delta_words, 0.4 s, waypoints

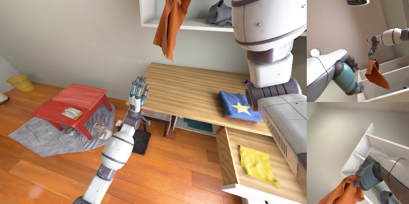R 89 -29 545, -20 77 61, -22 -64 73, 0, tips 21 44 154, 29 62 155, 6 59 153. L -46 339 465, 42 -48 77, 24 88 42, 51, tips 21 -23 153, 30 -95 154, 6 -95 154. Base. Head 0 46. Camera 1352, 0 72 69, 100 0 0

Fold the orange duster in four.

R left 1 up 19 near 5 open 1t504534486i499479490m501492495 L right 39 up 38 away 33 tipaway 1 cw 10 tipright 1 open 1t500502500i500500500m500501500 B500500500 E500500
